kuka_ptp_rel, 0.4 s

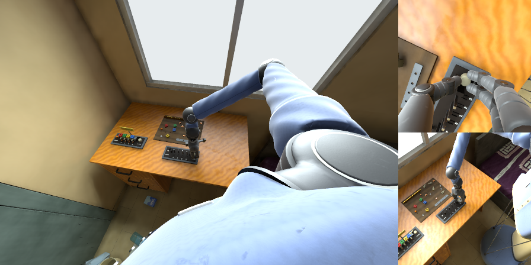R joints 75 47 -112 118 -65 -24 -4, 538 -238 808, 0 0 -100, -95 31 0, 10, tips 0 -18 175, 15 14 177, -15 15 177. Torso joints 859. Base. Head -30 53. Camera 122 -45 1667, 52 -30 -80, -50 -87 0

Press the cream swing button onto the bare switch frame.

GRIP(15.4)
SET_thumb({thumb_x 0.0, thumb_y -28.9, thumb_z 12.7})
SET_index({index_x 0.0, index_y 23.3, index_z 9.2})
SET_middle({middle_x 0.0, middle_y 23.2, middle_z 9.7})
